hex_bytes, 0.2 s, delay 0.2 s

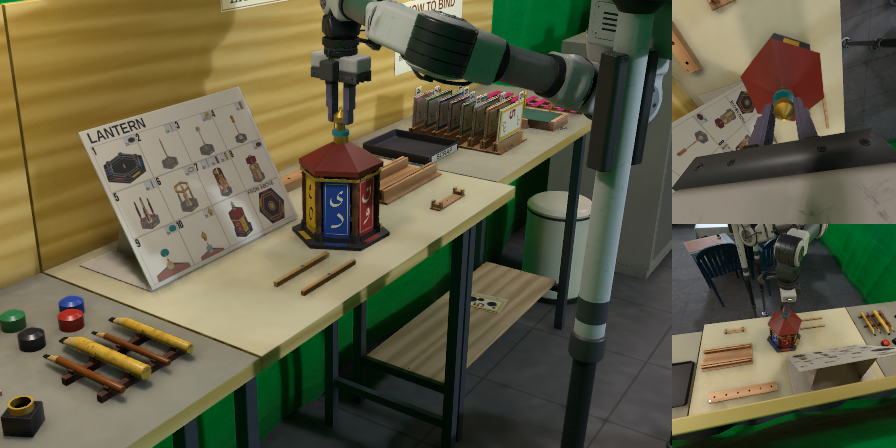R 9 434 1606, 0 100 0, 77 0 -63, 27. Base. Camera 677, 0 38 93, 100 0 0

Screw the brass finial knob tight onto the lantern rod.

8008008007FE802D3EFFF800800800
